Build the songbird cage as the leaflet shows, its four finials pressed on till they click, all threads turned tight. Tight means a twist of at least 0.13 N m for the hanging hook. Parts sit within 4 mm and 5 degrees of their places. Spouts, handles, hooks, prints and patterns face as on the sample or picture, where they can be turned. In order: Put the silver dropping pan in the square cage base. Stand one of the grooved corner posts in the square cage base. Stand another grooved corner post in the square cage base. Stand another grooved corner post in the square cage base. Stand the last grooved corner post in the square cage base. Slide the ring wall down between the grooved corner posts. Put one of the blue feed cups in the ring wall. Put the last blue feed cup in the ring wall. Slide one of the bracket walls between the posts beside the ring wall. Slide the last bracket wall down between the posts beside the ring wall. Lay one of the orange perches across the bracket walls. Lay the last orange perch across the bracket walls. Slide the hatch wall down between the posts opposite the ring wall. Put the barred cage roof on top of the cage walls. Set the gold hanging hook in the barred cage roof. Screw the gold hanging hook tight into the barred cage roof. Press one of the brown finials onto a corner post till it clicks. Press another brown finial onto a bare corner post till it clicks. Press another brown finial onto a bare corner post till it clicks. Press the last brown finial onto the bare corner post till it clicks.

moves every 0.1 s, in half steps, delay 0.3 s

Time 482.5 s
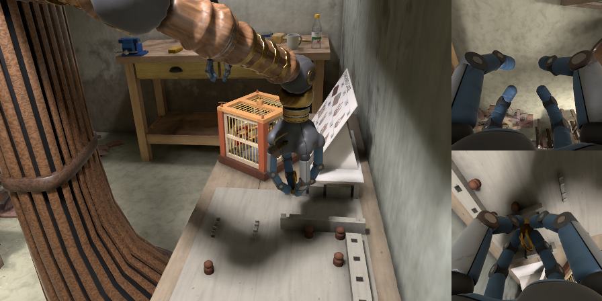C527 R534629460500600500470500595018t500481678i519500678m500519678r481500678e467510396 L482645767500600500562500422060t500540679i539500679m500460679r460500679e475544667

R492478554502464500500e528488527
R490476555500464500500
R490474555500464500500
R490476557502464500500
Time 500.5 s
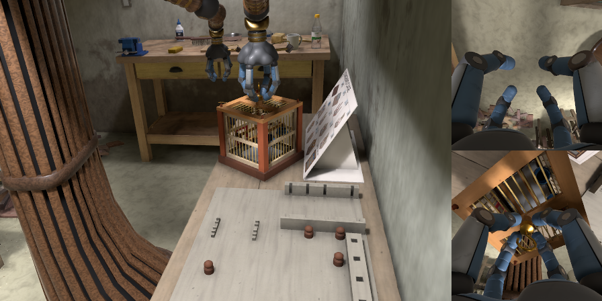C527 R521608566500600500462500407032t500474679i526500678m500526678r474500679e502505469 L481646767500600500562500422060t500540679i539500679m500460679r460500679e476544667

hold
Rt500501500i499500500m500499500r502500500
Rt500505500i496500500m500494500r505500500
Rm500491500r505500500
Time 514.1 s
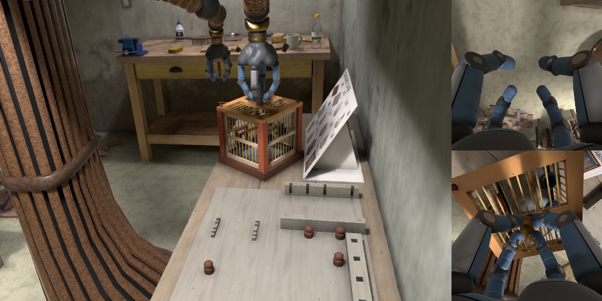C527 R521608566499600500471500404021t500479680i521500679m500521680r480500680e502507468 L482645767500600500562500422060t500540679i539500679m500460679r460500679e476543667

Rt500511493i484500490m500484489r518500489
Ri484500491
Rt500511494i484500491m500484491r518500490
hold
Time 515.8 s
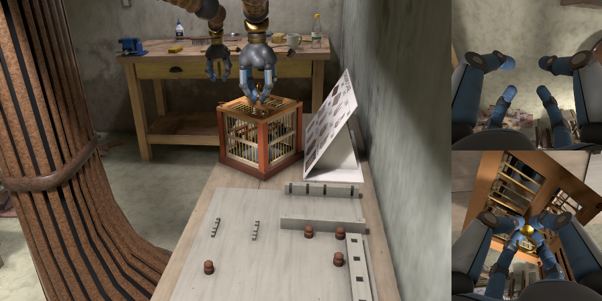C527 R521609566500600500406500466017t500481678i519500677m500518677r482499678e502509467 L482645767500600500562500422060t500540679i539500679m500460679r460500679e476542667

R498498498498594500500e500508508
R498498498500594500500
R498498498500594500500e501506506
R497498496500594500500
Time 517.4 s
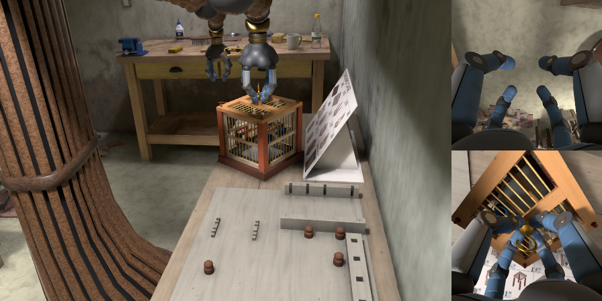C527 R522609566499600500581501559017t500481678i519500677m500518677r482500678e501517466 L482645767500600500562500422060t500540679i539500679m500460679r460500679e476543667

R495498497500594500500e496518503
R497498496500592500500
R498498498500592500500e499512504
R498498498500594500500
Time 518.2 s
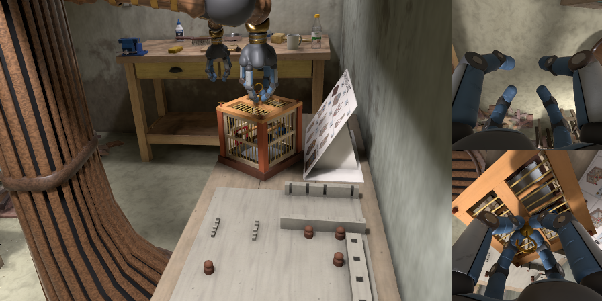C527 R521609566499600500564501423017t500481678i519500677m500518677r482500678e499524465 L482645767500600500562500422060t500540679i539500679m500460679r460500679e476543667

R498498498500550500500
R498496498500516500500
Rt500513492i481498488m501482489r520501488
Rt500511494i485498491m501486492r517501491
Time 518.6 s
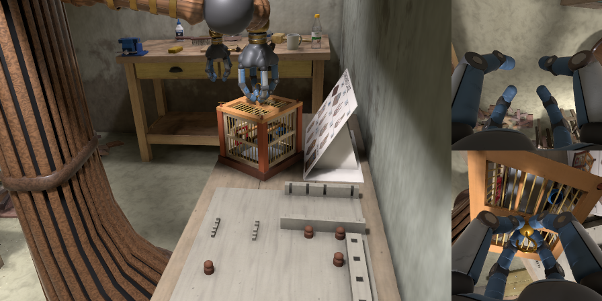C527 R521609566499600500514500401017t500482678i519500677m500518677r482500678e498527464 L481645767500600500562500422060t500540679i539500679m500460679r460500679e476543667

Rt500508496i489498494m501490495r512501494
Rt500502499i496500499m500497499r504500499
Rt500500499i500501500m500501500r500500499
Rt500499499i501500499r499500499
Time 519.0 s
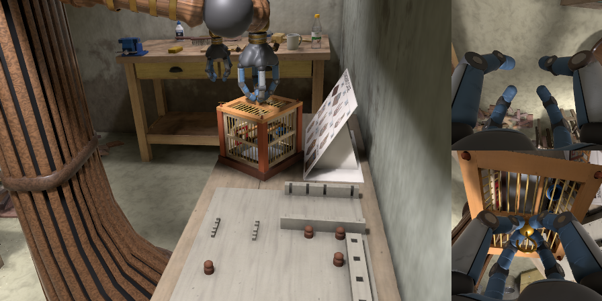C527 R521609566499600500511500401017t500481678i519500677m500518678r482500678e498527464 L482645767500600500562500422060t500540679i539500679m500460679r460500679e476543667

Rt500499499i501500499m500501499r499500499
Rt500498500i502500500m500502500r498500500
Rt500497500i503500500m500503500r497500500
Rm500503500
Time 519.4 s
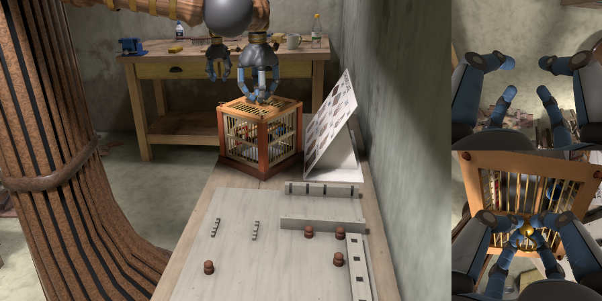C527 R521609566499600500511500401023t500478678i522500678m500521678r479500678e498527465 L482645767500600500562500422060t500540679i539500679m500460679r460500679e476543667

Rt500498500i502500500m500503500r496500500
Rt500498501i502500501m500503501
Ri502500501
R498496498
R498496498500492500500m500501500
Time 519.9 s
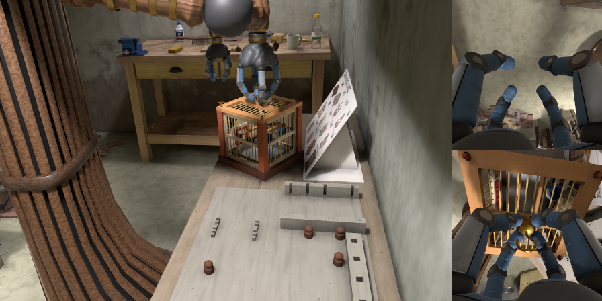C527 R521609566499600500511500401028t500476678i524500678m500524678r476500678e498527464 L482645767500600500562500422060t500540679i539500679m500460679r460500679e476543667

R498496498500456500500t500499500e503486507
R497498496502422498500
R498498498502410498500e505480505
R498498498500408500500
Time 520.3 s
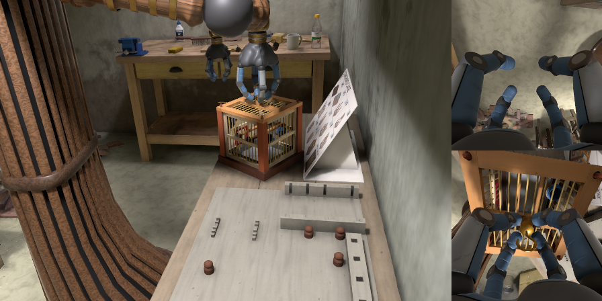C527 R521608566499600500518500402031t500474679i525500678m500526679r475500678e499526465 L482645767500600500562500422060t500540679i539500679m500460679r460500679e476543667

R498496498500406500500e506480509
R498498498500406500500
R498498498500406500500e503486507
R497498496500406502500
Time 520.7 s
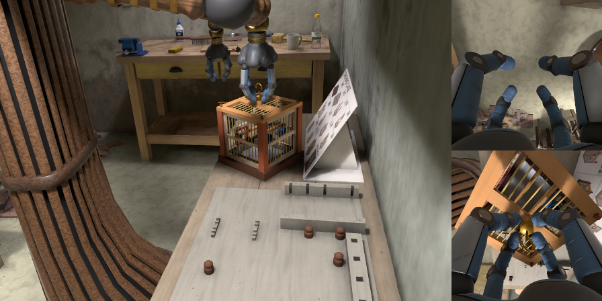C527 R521608566500600500576500435032t500474679i525500678m500526679r474500678e500521465 L482645767500600500562500422060t500540679i539500679m500460679r460500679e476543667

R497498496502406502500e503486507
R498498498502408500500
R498498498500408500500
R498498498500406500500e502490512
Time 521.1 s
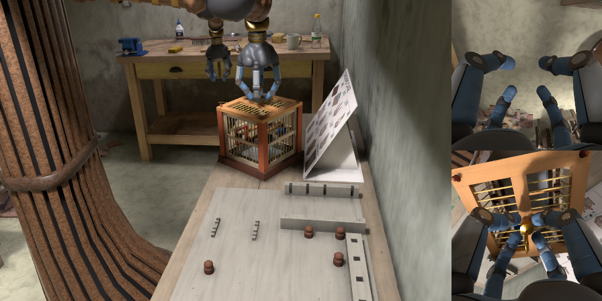C527 R521608566499600500600501501032t500474679i525500678m500526679r474500678e500518465 L482645767500600500562500422060t500540679i539500679m500460679r460500679e476543667

R498498498502406500500
R498498498502406500500e502490510
R495500497500406500500
R498498498500406498500e503490514
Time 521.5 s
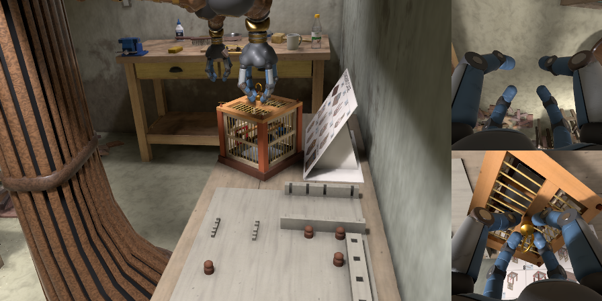C527 R522608566499600500575501566032t500474679i525500678m500526679r474500678e501516466 L482645767500600500562500422060t500540679i539500679m500460679r460500679e476543667

R498498498500408500500
R498496498500408500500e502492510
R498498498502406500500e502492510
R498498498502406500500
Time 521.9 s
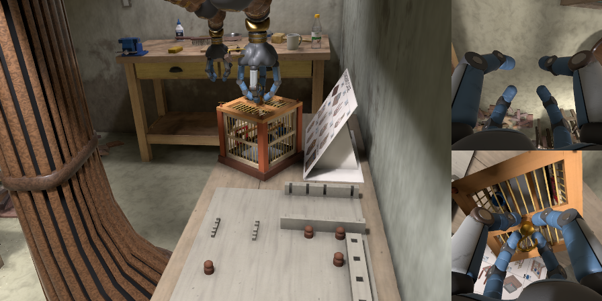C527 R521608566499600500506500600032t500474679i525500678m500526679r474500678e501513467 L482645767500600500562500422060t500540679i539500679m500460679r460500679e476542667

R497498496500408500500e502494510
R497500496500406500500
R498498498502406500500e502494510
R498498498502408500500
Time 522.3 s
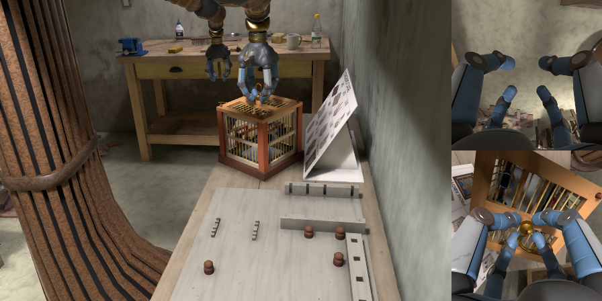C527 R521608566499600500446499584032t500474679i525500678m500526679r474500678e501511467 L482645767500600500562500422060t500540679i539500679m500460679r460500679e476542667

R498498498502408500500e502492510
R495498497502406500500
R498496498502406498500e501494508
R498498498500406498500
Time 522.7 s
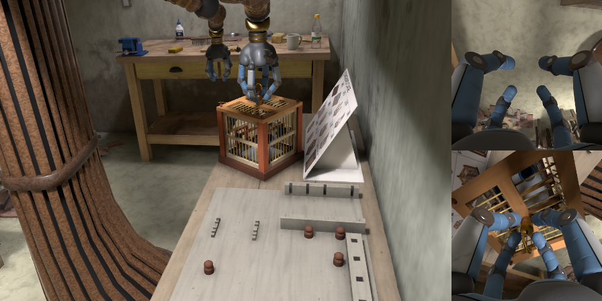C527 R521608566499600500404499529032t500474679i525500678m500526679r474500678e502510468 L482645767500600500562500422060t500540679i539500679m500460679r460500679e476542667

R498498498500406500500e502494512
R498498498502408500500
R498498498502408500500e501496506
R497498496500406500500
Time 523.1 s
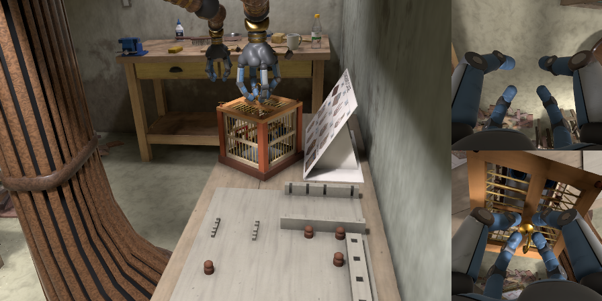C527 R521608566499600500413499451032t500474679i525500678m500526679r474500678e502508468 L482645767500600500562500422060t500540679i539500679m500460679r460500679e476543667

R497498496500416500500
R498498498500450500500e500504508
hold
R498500498502498500500
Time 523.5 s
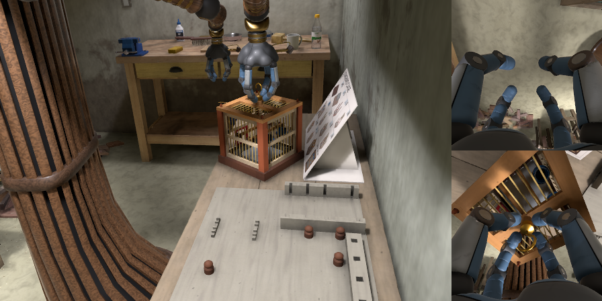C527 R521608566500600500457500410032t500474679i525500678m500526679r474500678e502507468 L482645767500600500562500422060t500540679i539500679m500460679r460500679e476543666

hold
hold
hold
hold
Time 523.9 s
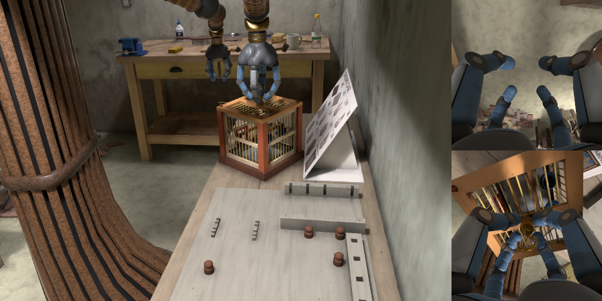C527 R521608566500600500470500405032t500474679i525500678m500526679r474500678e502507468 L481645767500600500562500422060t500540679i539500679m500460679r460500679e476542667

Rt500506500i496500500m500496500r504500500
Rt500510500
Rt500505500i495500500m500495500r504500500
Rt500504500i495500500m500495500r504500500
Rt500499500i495500500m500495500r504500500
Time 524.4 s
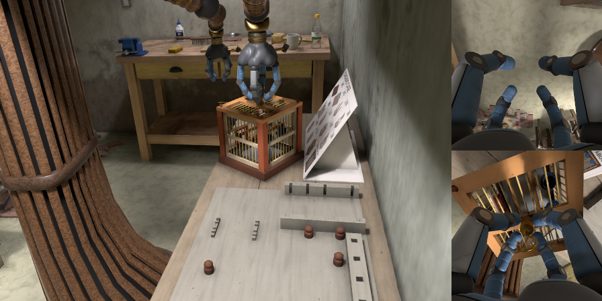C527 R521608566500600500470500405025t500479679i523500679m500524679r477500678e502507468 L482645767500600500562500422060t500540679i539500679m500460679r460500679e476542667

Ri500500499m500500499r504500500
Rt500505497i493500496m500493496r506500497
Rt500513493i483500490m500483490r515501490
Rt500514493i481500490m500481490r517501490
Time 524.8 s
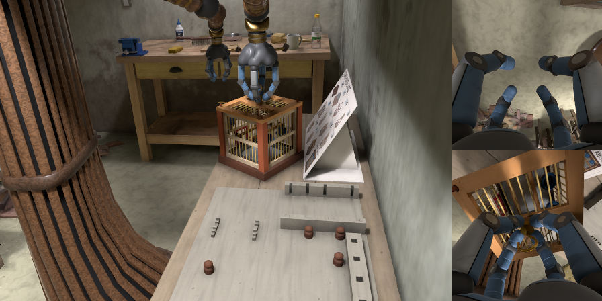C527 R522608566500600500470500405021t500480679i520500680m500521680r480499679e502507468 L482645767500600500562500422060t500540679i539500679m500460679r460500679e476542667

Rt500512494
hold
Rr516500491
hold
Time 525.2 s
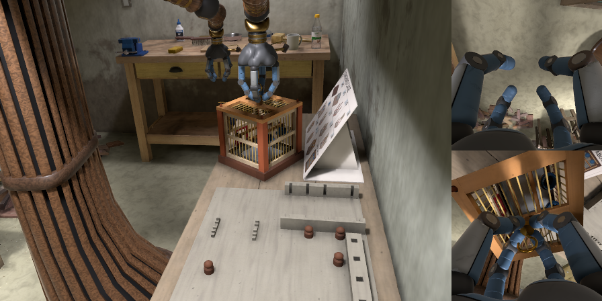C527 R522608566500600500470500405017t500483678i519500678m500519678r482500678e502507468 L482645767500600500562500422060t500540679i539500679m500460679r460500679e476542667

R497498496
R497500496
R498502498
R498502498500524500500
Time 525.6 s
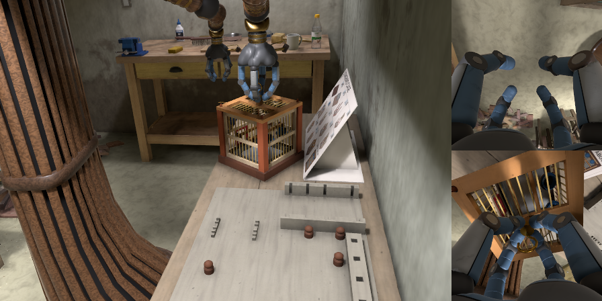C527 R521608566500600500470500405017t500482678i519500678m500519678r482500678e502507468 L482645767500600500562500422060t500540679i539500679m500460679r460500679e476542667

R495500497500564500500t500512493i482500489m500481489r517500490e502502510
R497500496498588500500t500515492i478501487m500478487r520500488
R498500498498594500500t500517490i476501485m499476485r522500486
R496500499500594500500e499510504
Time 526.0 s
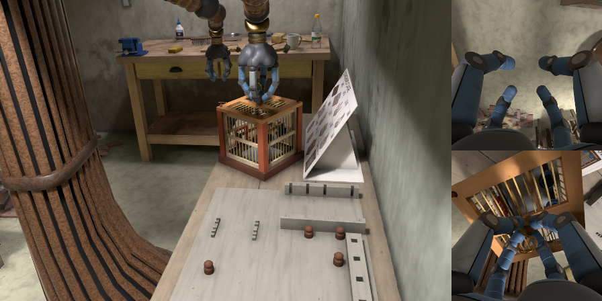C527 R521609566500600501450500414017t500482678i518499678m500519678r482500678e502507468 L482645767500600500562500422060t500540679i539500679m500460679r460500679e476543667

R495500497500594500500i476501485
R496500499500594500500r522499487e499510506
R496500499500594500500
R496500499500592500500e499512504
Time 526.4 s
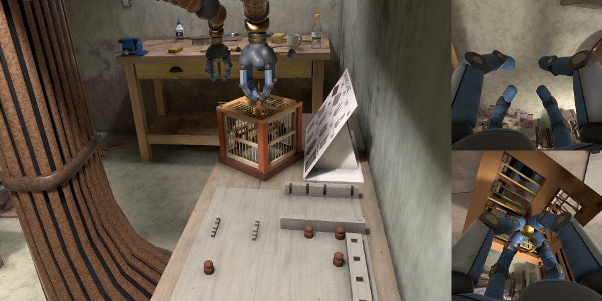C527 R522609566500600500405500468016t500483678i518500678m500519678r482500677e502509468 L482645767500600500562500422060t500540679i539500679m500460679r460500679e476543667

R497498496500592502500
R497500496500594502500e499512504
R498498498500578500500i476504485m497476485r521497487
R496498499500552500500
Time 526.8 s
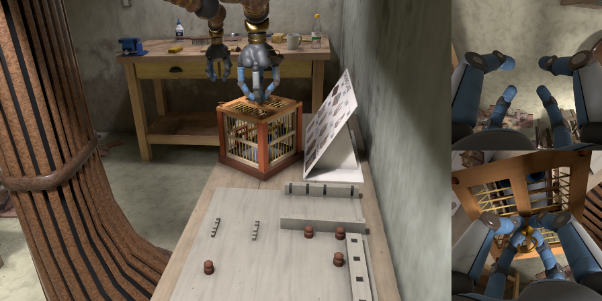C527 R521609566499600500411499545016t500483678i518498678m502519678r482502677e501511467 L482645767500600500562500422060t500540679i539500679m500460679r460500679e476542667

R498498498500490500500i476506485m494476485r520494487
hold
Ri476508485m493476485r521493487
hold
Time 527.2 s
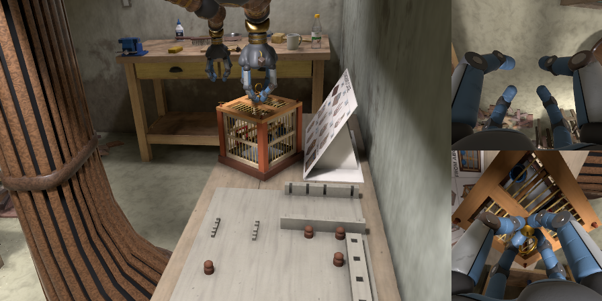C527 R522609566499600500423499563016t500483678i518497677m503519678r482503677e501512467 L482645767500600500562500422060t500540679i539500679m500460679r460500679e475542667

hold
R498498498500518500500t500519488i473507482m494472482r525494484e501496506
R498498498500534500500t500521486i470507479m494469479r528494481
R498498498500540500500t500522486r528493481
R498496498500538500500i469509479m492468478r528492481
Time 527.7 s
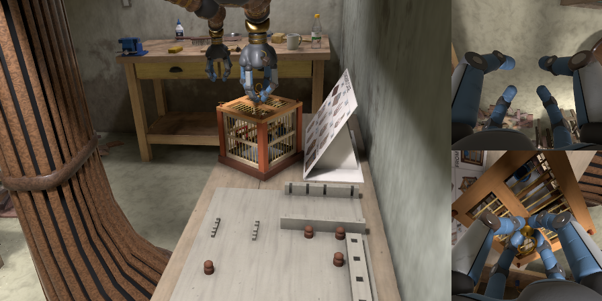C527 R522609566499600500422499563016t500483678i518498677m502519678r482502677e501512467 L482645767500600500562500422060t500540679i539500679m500460679r460500679e476542667

R495496497500526500500i469511479m490468478r527490482
hold
Ri469513479m487468479r527487482
hold
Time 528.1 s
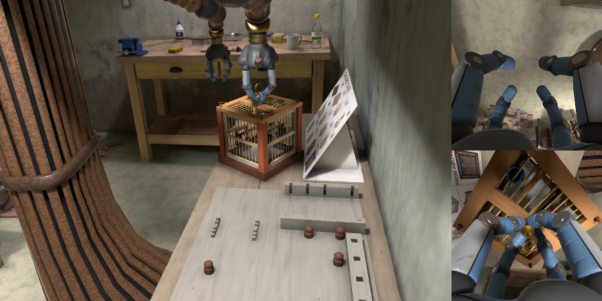C527 R522609566499600500439500579015t500483678i518496677m506519677r483504676e501513467 L482645767500600500562500422060t500540679i539500679m500460679r460500679e476542667

Rt501522486i469514478m486468478r527486481
hold
Rt501522486i469515478m486468478r527485481
R500496498
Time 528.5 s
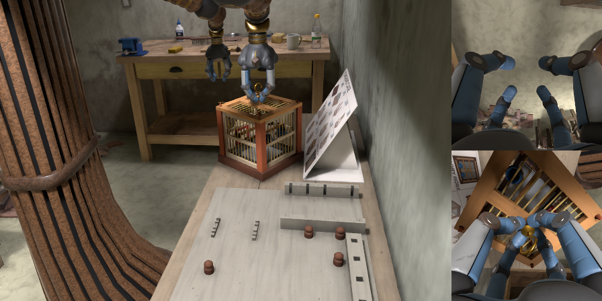C527 R521609566499600500440500580015t500483678i518496677m505519678r483504677e501513467 L482645767500600500562500422060t500540679i539500679m500460679r460500679e476542667

Rt501522486i469516478m485468477r527484481
hold
Rt501522486i469517478m485468477r527483481
Rt501522486m485468477
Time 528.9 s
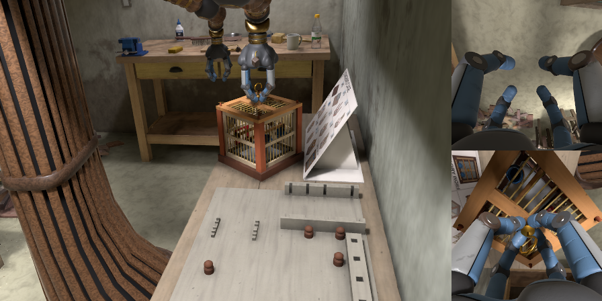C527 R522609566499600500440500580015t500483678i518497677m504519678r483503677e501513467 L482645767500600500562500422060t500540679i539500679m500460679r460500679e476542667

Rt501522486i469517478m484468477r527483481
Rt501522486r526483482
Rt502522486i470518478
Rt502522486
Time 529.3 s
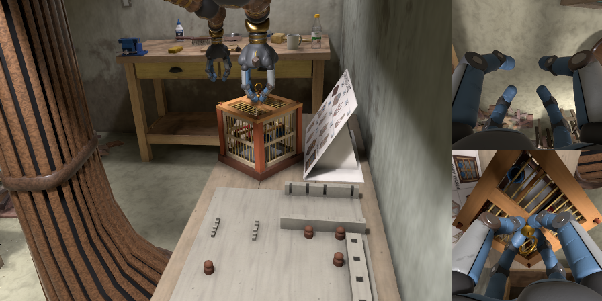C527 R522609566499600500440500580015t500483678i518498677m503519678r483502677e501513467 L482645767500600500562500422060t500540679i539500679m500460679r460500679e476542667

Rt502522486m485468477
Rt502522485i470513478
Rt502522485
Rt502522486i470512479m486468477
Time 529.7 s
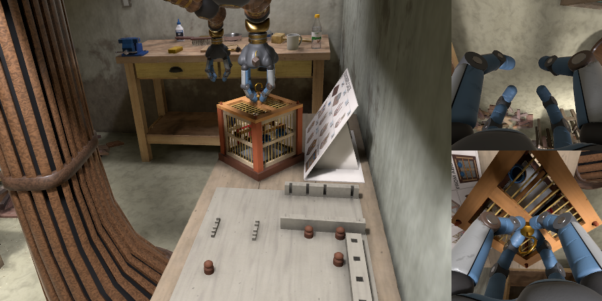C527 R522609566499600500439500580016t500483678i518502677m501519678r482501677e501513467 L482645767500600500562500422060t500540679i539500679m500460679r460500679e476542667

Rt502522486
Rt502522486
Rt502522485r527486481
Rt502522485i471511479r527487481
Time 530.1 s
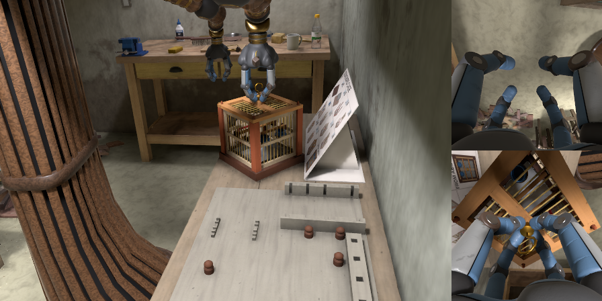C527 R522609566499600500439500580016t500483678i518502677m499519678r482499677e501513467 L482645767500600500562500422060t500540679i539500679m500460679r460500679e476542667

Rt501522485i471510479m489468477r528488481
Rt501522485m490468477r529488480
Rt501522485i471509479m491468477
Rt501522485i471508480r528490481
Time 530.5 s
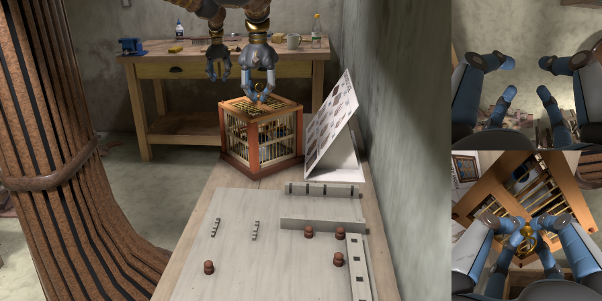C527 R522609566499600500440500580016t500483678i517503677m497519678r481499678e501513467 L482645767500600500562500422060t500540679i539500679m500460679r460500679e476542667

hold
hold
Rt501522485i472506480m494468477r529492481
hold
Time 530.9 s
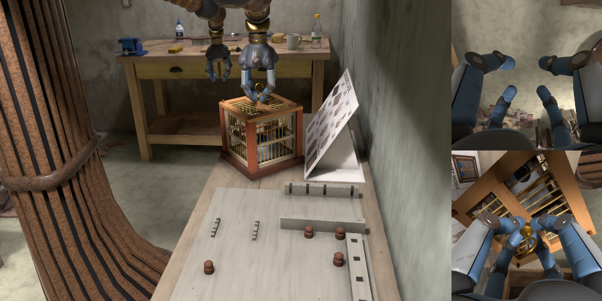C527 R522609566499600500440500580015t500483678i517504677m496518678r481498678e501513467 L482645767500600500562500422060t500540679i539500679m500460679r460500679e476542667

Rt501522486i472504481r529493481
hold
Ri472503481m496468478r529494481
hold
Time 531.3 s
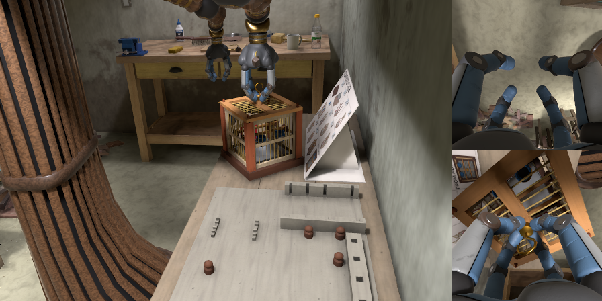C527 R522609566499600500440500580015t500483677i516504677m496518677r481497678e501513467 L482645767500600500562500422060t500540679i539500679m500460679r460500679e476542667

Ri472502481r530495481
hold
Ri472501481m497468478r529496481
hold
